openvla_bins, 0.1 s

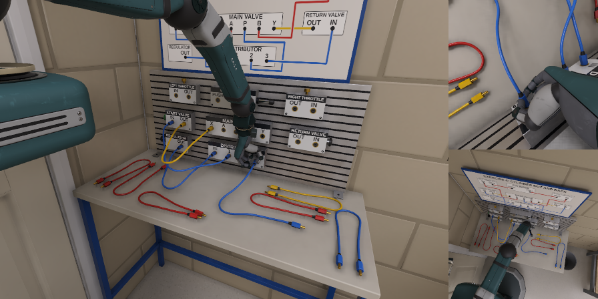R 122 55 890, 70 62 37, -71 53 46, 0, tips 20 36 105, 18 57 108, 7 45 63. Camera 466, 2 -92 -39

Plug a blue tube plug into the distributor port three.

125 125 126 128 126 128 6 128 126 128 128 130 127 128 128 128
